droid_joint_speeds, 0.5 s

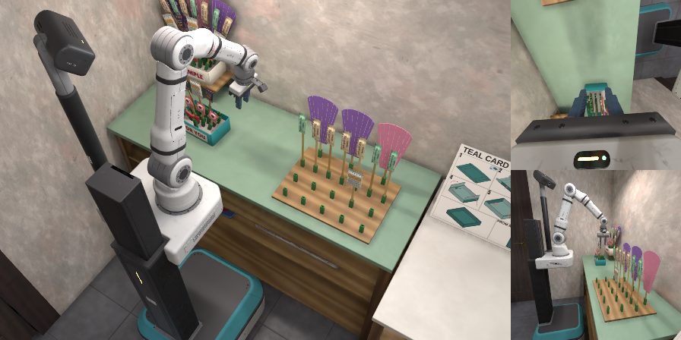R joints 4 12 122 12 46 81, 475 4 298, 2 15 -99, -100 7 -1, 34. Torso joints 594. Base. Camera -595 -819 1566, 50 37 -78, 54 -84 -5

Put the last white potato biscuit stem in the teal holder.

[0.53, 0.06, -0.05, -0.10, 0.04, -0.48, 0.69, 0.000, 0.000, 0.000, 0.000]
